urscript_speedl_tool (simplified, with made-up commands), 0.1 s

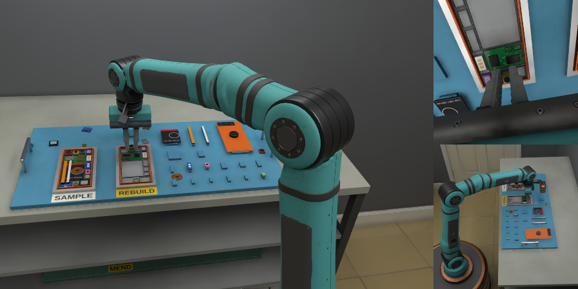R -194 667 967, 0 100 0, -98 0 -21, 13. Camera 710, 4 55 83, 100 -8 0

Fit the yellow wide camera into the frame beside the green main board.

speedl(in_tool([0.001, 0.004, 0.037, 0.00, 0.00, 0.00]), a=5)
rq_move(229)
